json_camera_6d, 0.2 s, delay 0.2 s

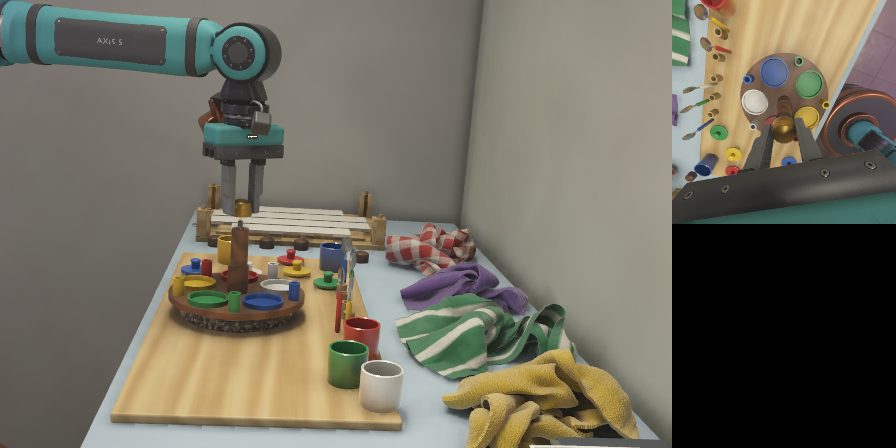R -141 -28 1201, -7 97 22, -82 7 -57, 31. Camera 428, 7 -97 -22
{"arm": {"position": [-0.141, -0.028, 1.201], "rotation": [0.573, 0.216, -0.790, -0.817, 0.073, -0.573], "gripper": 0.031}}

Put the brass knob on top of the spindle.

{"arm": {"position": [-0.143, -0.013, 1.204], "rotation": [0.573, 0.216, -0.790, -0.817, 0.072, -0.573], "gripper": 0.000}}
